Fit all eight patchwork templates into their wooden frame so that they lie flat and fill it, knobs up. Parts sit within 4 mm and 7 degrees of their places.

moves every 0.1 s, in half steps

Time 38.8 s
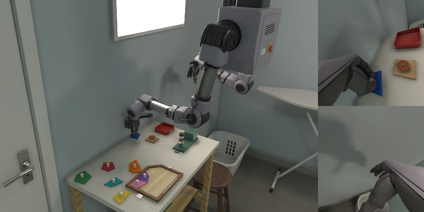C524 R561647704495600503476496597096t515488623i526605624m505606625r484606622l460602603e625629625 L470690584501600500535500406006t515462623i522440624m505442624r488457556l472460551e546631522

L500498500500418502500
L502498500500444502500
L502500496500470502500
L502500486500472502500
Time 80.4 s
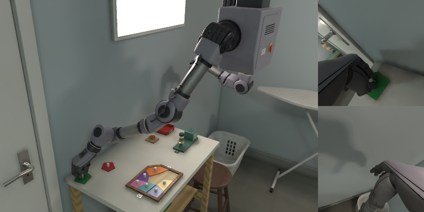C524 R561647704495600503476496597096t515488623i526605624m505606625r484606622l460602603e625629625 L415700506501600500589500545005t515463624i521443625m505444625r489460562l473463556e512619506

L500492500r500500497l500500498
L500484500r500499497l500500498
L498470498
L500460498r500499497l500499498
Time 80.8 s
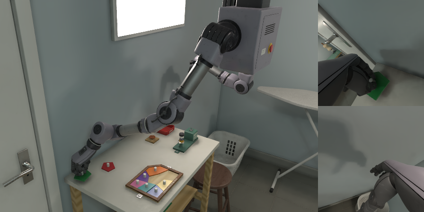C524 R561647704495600503476496597096t515488623i526605624m505606625r484606622l460602603e625629625 L415695506500600500589500545005t515463624i521443625m505443625r488459558l473463554e513619504

L500460500
L500472500
L500486500r500499499l500499499
hold
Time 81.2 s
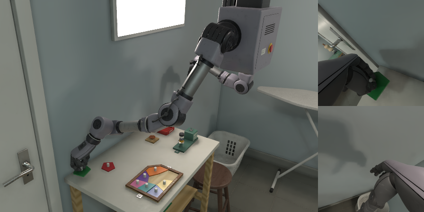C524 R561647704495600503476496597096t515488623i526605624m505606625r484606622l460602603e625629625 L415690506501600500589500545005t515463624i521443625m505443625r488458556l473461552e515619500

L500500500
Lr500499500l500499499
hold
L506498500502494500500
L518498500502486502500
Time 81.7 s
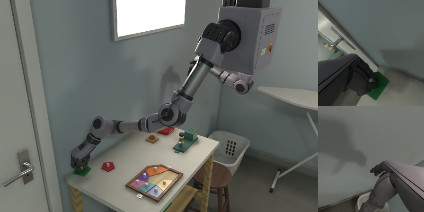C524 R561647704495600503476496597096t515488623i526605624m505606625r484606622l460602603e625629625 L416689506500600500588500548005t515463624i521443625m505443625r488457556l472460551e515620499

L544498501502476502500
L568500503502468502500
L586502503504466502500
L598502504504466502500
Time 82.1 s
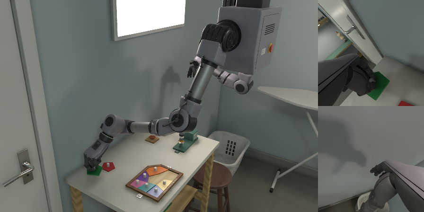C524 R561647704495600503476496597096t515488623i526605624m505606625r484606622l460602603e625629625 L432689506498600502574500567005t515463624i521443625m505443625r488457556l472460551e526623495

L600500502502466502500
L600500504502464502500
L602502506504464502500
L602502504502464502500
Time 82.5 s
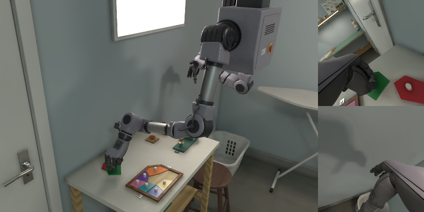C524 R561647704495600503476496597096t515488623i526605624m505606625r484606622l460602603e625629625 L454689507494600504554500584005t515463624i521443625m505443625r488457556l472460551e541627492

L604502504502464504500
L602502506502466504500
L602502506502466502500
L600500504500464502500
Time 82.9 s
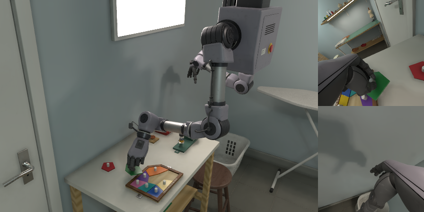C524 R561647704495600503476496597096t515488623i526605624m505606625r484606622l460602603e625629625 L476689508490599503530500595005t515463624i521443625m505443625r488457556l472460551e558628493

L600500504500464504500
L602502506500466504500
L602502506500466504500
L600502506500464504500
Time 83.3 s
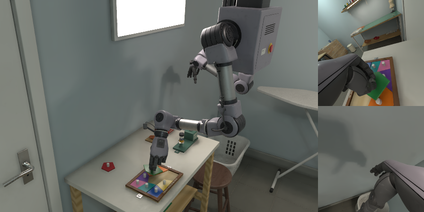C524 R561647704495600503476496597096t515488623i526605624m505606625r484606622l460602603e625629625 L498689509486599500503501600005t515463624i521443625m505443625r488457556l472460551e575627498

L592502506500466502500
L584504503500466502500
L556514503500472504500
L528522502500478504500
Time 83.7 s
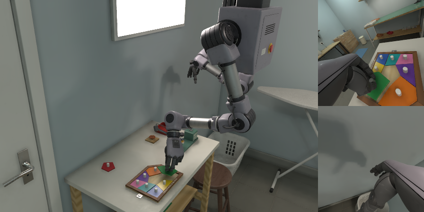C524 R561647704495600503476496597096t515488623i526605624m505606625r484606622l460602603e625629625 L514691509484599496480501598005t515463624i521443625m505443625r488457556l472460551e587624503

L512520502500488502500
L504514500
L500508500500500500500
hold
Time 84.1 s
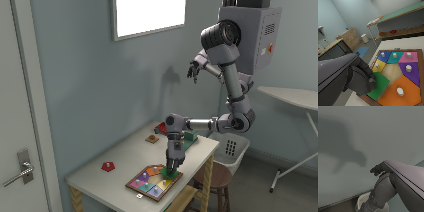C524 R561647704495600503476496597096t515488623i526605624m505606625r484606622l460602603e625629625 L514694509483598495476501597005t515463624i521443625m505443625r488457556l472460551e587624504

hold
hold
L500504500498498498500
L500508500496496498500
L500510500498498498500
